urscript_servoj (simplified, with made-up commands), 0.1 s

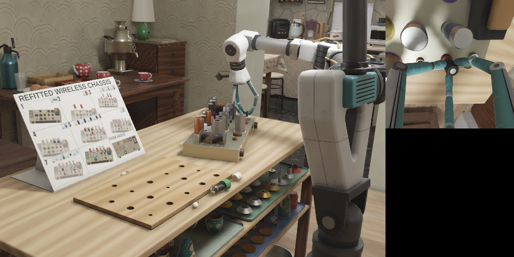R joints 102 54 -91 64 -108 97 -82, 663 -501 99, 2 -32 -95, 0 -95 32, 21, tips 0 -14 197, 16 8 199, -18 9 199. Torso joints 255. Base. Camera -397 998 548, 64 -72 -28, -74 -67 3
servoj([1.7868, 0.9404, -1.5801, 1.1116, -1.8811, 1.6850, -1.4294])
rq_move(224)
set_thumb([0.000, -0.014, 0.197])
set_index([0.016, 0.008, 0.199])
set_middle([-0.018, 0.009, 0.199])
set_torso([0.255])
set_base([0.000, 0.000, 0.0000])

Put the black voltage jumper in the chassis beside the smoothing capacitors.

servoj([1.7820, 0.9402, -1.5806, 1.1106, -1.8809, 1.6796, -1.4284])
rq_move(245)
set_thumb([0.000, -0.010, 0.196])
set_index([0.002, 0.004, 0.194])
set_middle([-0.003, 0.006, 0.194])
set_base([0.000, 0.000, -0.0002])
